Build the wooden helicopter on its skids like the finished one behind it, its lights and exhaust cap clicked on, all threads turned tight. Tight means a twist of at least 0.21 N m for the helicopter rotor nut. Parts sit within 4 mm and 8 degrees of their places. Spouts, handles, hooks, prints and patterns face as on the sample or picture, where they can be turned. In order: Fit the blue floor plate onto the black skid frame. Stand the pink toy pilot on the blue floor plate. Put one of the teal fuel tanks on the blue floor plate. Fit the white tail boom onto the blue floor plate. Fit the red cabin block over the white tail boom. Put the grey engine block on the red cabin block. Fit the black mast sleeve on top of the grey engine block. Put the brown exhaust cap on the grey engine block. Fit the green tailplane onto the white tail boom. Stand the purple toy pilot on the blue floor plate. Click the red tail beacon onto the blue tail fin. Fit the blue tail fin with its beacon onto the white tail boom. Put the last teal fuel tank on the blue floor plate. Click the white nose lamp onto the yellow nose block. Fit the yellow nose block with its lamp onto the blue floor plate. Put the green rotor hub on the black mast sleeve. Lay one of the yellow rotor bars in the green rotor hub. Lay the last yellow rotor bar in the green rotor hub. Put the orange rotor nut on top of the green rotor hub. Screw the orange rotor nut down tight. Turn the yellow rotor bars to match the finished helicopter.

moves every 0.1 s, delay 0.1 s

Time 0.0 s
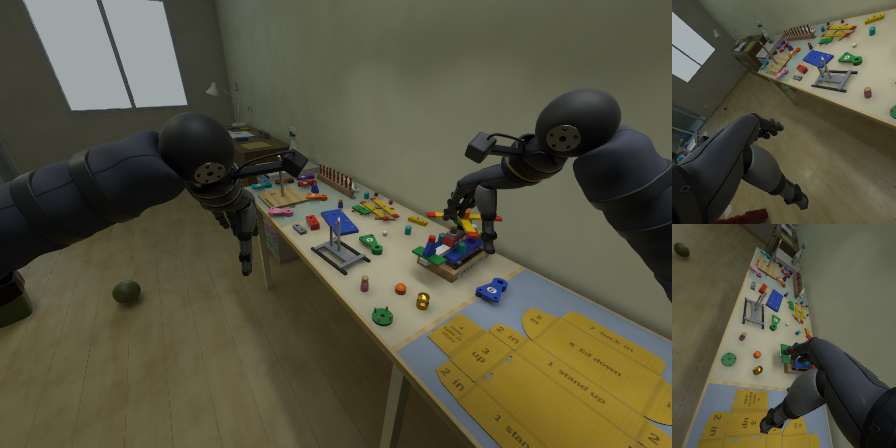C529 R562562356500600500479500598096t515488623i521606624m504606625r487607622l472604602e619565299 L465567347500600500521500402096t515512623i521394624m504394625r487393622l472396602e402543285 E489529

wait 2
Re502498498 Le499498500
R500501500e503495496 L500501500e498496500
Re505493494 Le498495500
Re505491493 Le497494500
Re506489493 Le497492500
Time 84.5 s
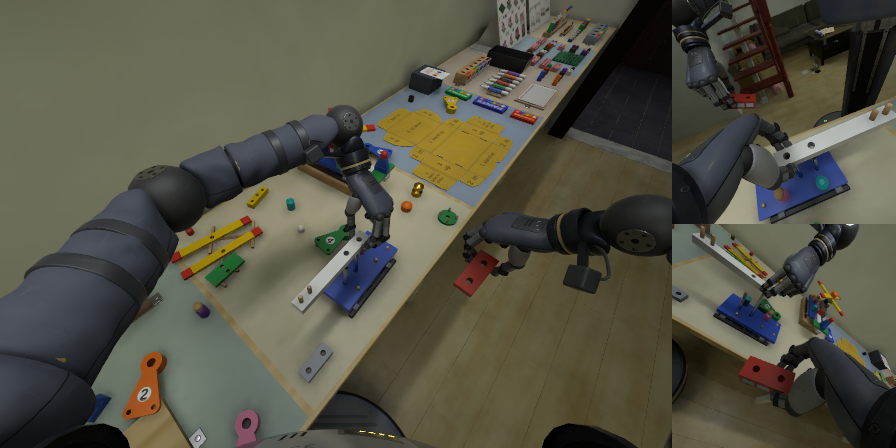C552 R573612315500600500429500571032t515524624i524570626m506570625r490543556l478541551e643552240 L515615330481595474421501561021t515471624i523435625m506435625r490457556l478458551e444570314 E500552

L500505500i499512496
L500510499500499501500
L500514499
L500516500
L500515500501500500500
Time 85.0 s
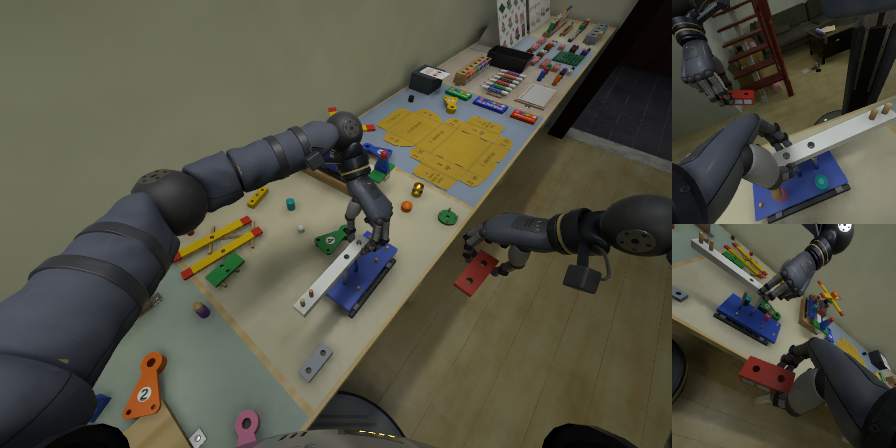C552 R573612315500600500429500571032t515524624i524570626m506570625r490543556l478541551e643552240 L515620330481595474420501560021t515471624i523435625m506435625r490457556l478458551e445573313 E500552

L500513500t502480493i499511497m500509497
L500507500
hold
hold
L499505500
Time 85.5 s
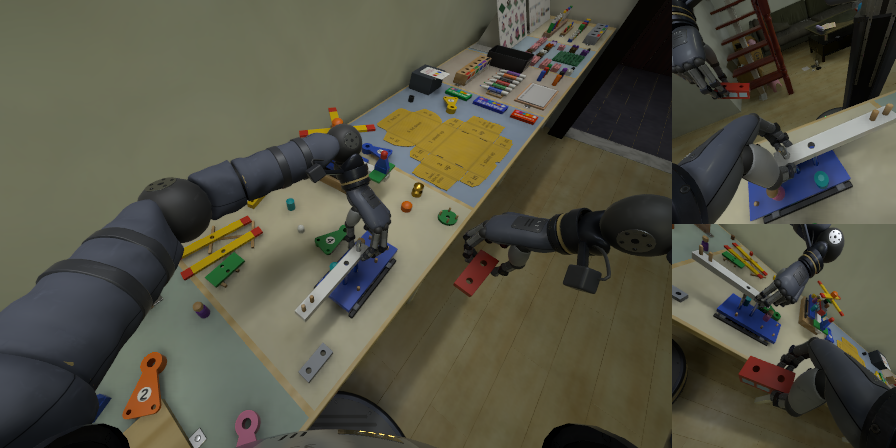C552 R573612315500600500429500571032t515524624i524570626m506570625r490543556l478541551e643552240 L515624330481595475420500560021t515471624i524435625m506435625r490457556l478458551e445575313 E500552

L499511501499500500500
L499519500
L500525500e505508497
L500529500
L500529500
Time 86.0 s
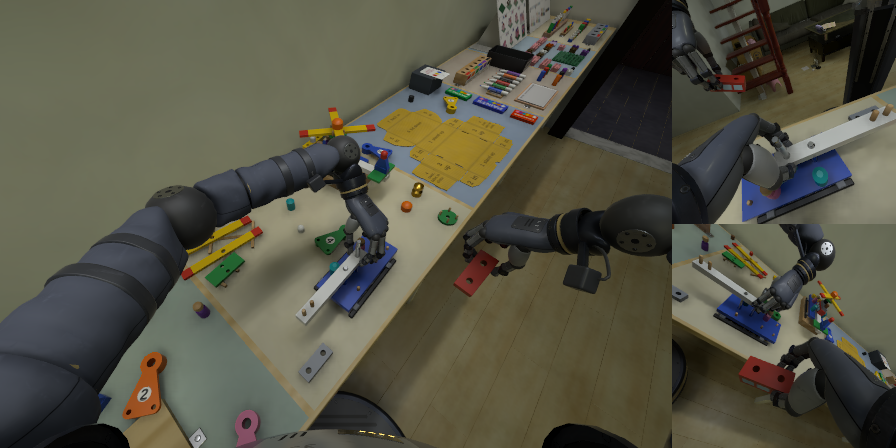C552 R573612315500600500429500571032t515524624i524570626m506570625r490543556l478541551e643552240 L515634330481595474420501560021t515471624i524435625m506434625r490457556l478458551e448579311 E500552

L500525499t502481494
L500518500
L500509500
hold
Lt502478493i498512496
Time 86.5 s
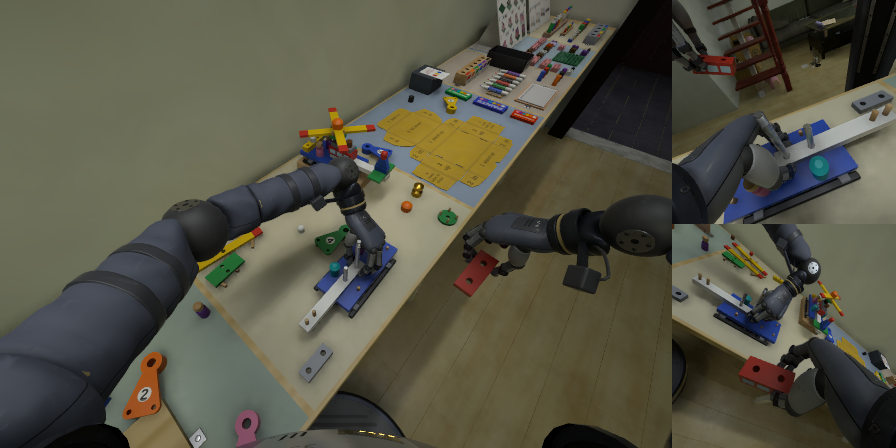C552 R573613315500600500429500571032t515524624i524570626m506570625r490543556l478541551e643552240 L515643330481595474420501561021t515471624i524435625m506435625r490457556l478458551e450583310 E500552

Lt503475491i498513495m500511496
Lt502480493i498511496m500509497
Lt501493498i500503499m500503499
Lt500501500i500499500m500499500
Lt500502500i500497500m500498500
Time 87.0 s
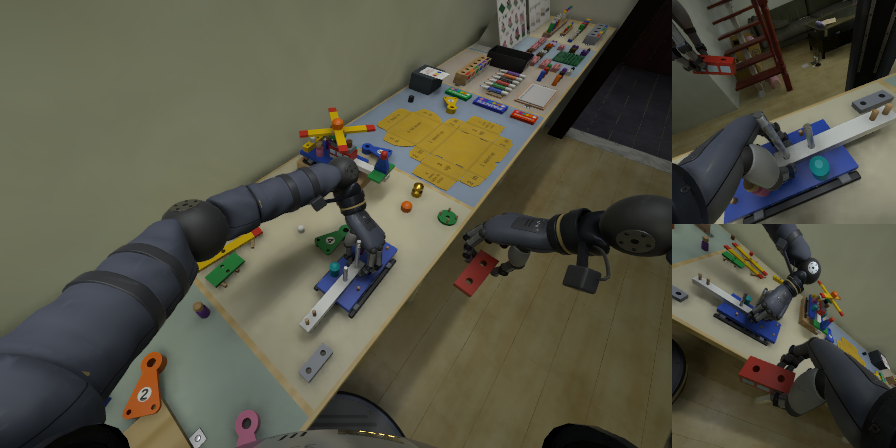C552 R573613315500600500429500571032t515524624i524570626m506570625r490543556l478541551e643552241 L515643330481595474420501560023t515472624i524434625m507434624r490457556l478458551e450583310 E500552

Lt500503500i500497500m500496500
Lt500504500i500496500m500495500
Lt500505500i500495500m500493501r500502503l501502504
Lm499493501r500501503l500501503
L500499500t500502500i500498500r500502506l501502506
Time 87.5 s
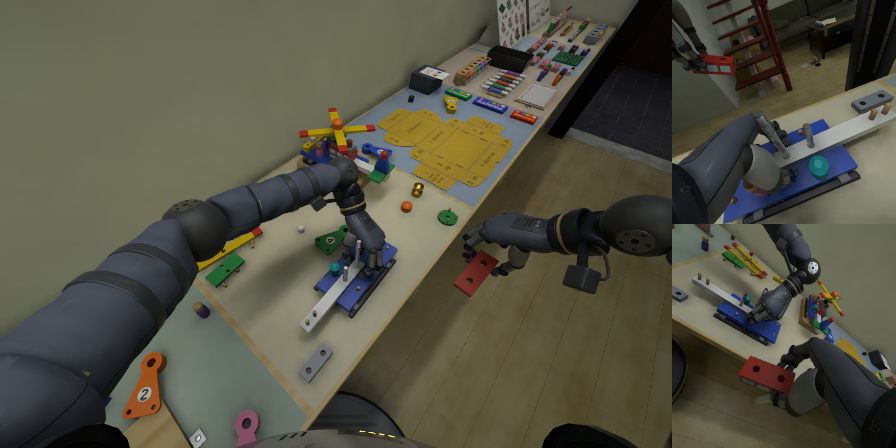C552 R573613315500600500429500571032t515524624i524570626m506570625r490543556l478541551e643552240 L515644330481595474420501560034t515478624i524428625m506429624r490458558l478459553e450583310 E500552

L500493500m500495501r500501504
L500484499t500505500i500495500m500491501l500501502
L499472498m500496500r500500502l500500502
L498463496501500499500m500499500r500500502e485483507
L495458489502500499500m500503500r500500502e476481506
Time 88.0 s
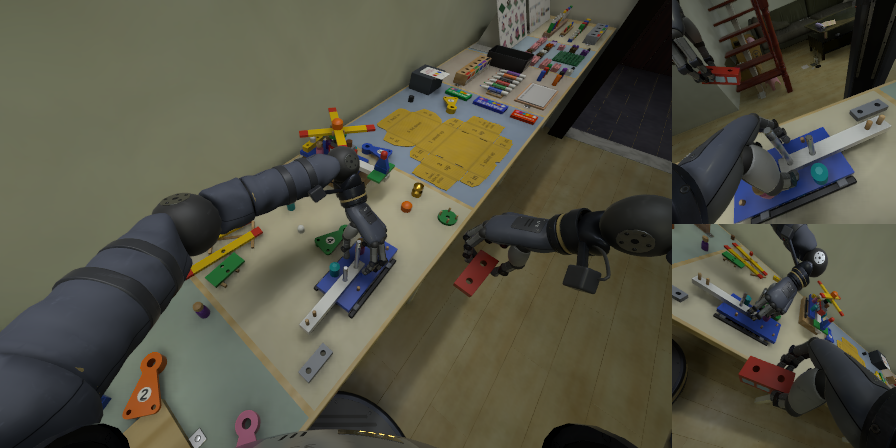C552 R573613315500600500429500571032t515524624i524570626m506570625r490543556l478541551e643552240 L515635330481595474420501560045t515482624i524423625m506420625r490459563l478461557e447581311 E500552

R498499500 L491459482502501498500r500500502l501500501e471485503
R492498502499499501500t503519495i499489497m500492498 L490466479502501498500l501500501e471489500
R483497505498499503500 L489477478503500498500
R471495509496498505500 L487493472504500497500r500501501
R462494512494498506500 L484508465504501496500
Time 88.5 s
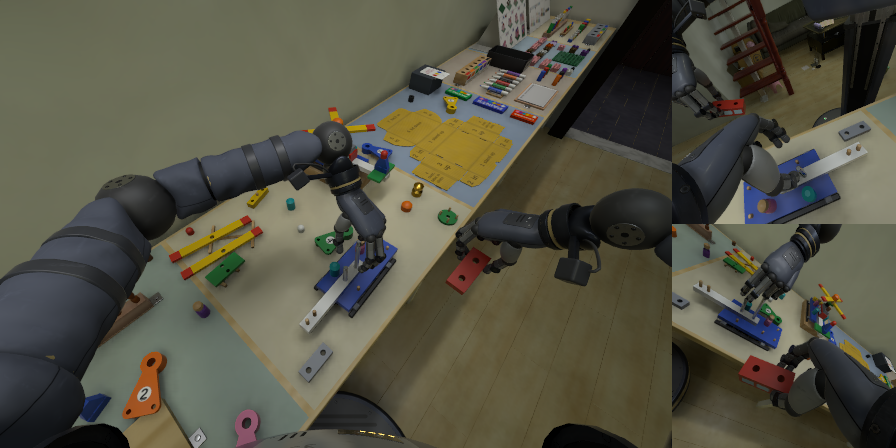C552 R568612317497600498429500570032t515524624i524570625m507570625r490543556l478541551e643554244 L510617320484597480421500561045t515483624i524423625m506423625r490459565l479461559e433573312 E500552

R454493514493497506500e488523548 L481516459505501495500
R451492515492497507500e483521551 L480517457506501495500
R449491515492497507500 L480518455506501495500
R450493514493497508500 L480519456506501495500e465509479
R450493514493497508500 L481522458505501495500e469510478
